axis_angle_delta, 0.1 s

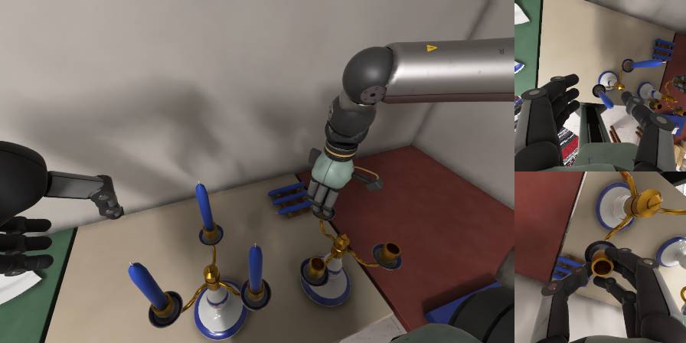R 417 -302 208, 0 2 -100, -52 85 1, 22, tips 0 -17 144, 23 16 146, 0 22 147, -23 -5 141. L 351 120 402, 32 -13 -94, 9 -98 17, 64, tips 0 42 145, 23 -40 147, 0 -40 147, -23 -40 147. Base. Camera 134 -30 620, 71 -25 -66, -34 -94 0

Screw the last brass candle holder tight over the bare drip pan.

right position: -0.1 -0.1 0.0; rotation: 0.01 0.04 -1.00 14.0; gripper: 0.7; thumb: 0.0 2.3 -1.1; index: 0.0 -1.5 -0.6; middle: 0.0 -1.7 -0.5; ring: 0.0 0.1 0.0
left position: 0.0 0.0 0.0; rotation: -0.55 -0.84 -0.04 0.1; gripper: 6.4; thumb: 0.0 0.0 0.0; index: 0.0 0.0 0.0; middle: 0.0 0.0 0.0; ring: 0.0 0.1 0.0
base: 0.0 0.0 0.0
